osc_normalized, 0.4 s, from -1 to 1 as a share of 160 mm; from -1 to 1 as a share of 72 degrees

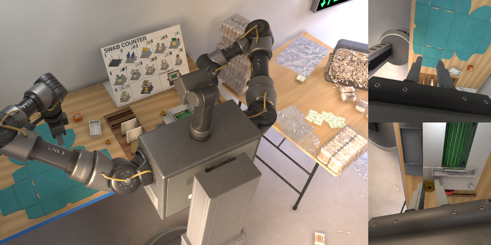R 405 -266 127, 0 0 -100, 96 27 0, 22. L 410 369 312, 0 0 -100, 100 -3 0, 32. Base. Camera -603 486 1557, 54 -35 -77, -49 -87 5

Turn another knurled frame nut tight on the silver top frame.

[0.000, 0.000, 0.000, 0.000, 0.000, -0.673, 1.00, 0.000, 0.000, 0.000, 0.000, 0.000, 0.000, 0.41, 0.000, 0.000, 0.000]
